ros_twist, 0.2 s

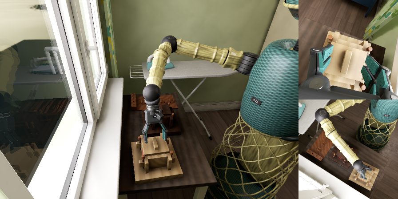R 781 -35 919, 7 44 -89, 98 -18 -1, 85. Camera 1026 526 1557, -29 -78 -55, -94 35 1

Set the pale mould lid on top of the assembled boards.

twist: {linear: {x: -0.010, y: -0.047, z: 0.144}, angular: {x: 0.00, y: 0.00, z: 0.00}}
gripper: {position: 0.085}
